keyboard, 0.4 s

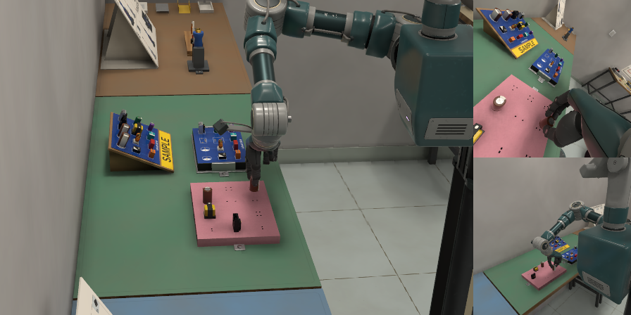R 65 875 1608, 0 100 0, -7 0 100, 14, tips 15 30 124, 24 59 125, 6 60 125, -10 41 58, -21 41 52. Base. Camera 954, 1 46 89, 100 -3 0

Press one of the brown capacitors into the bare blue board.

> a30 r24 w51 e23 x14 ring 0 0 -1
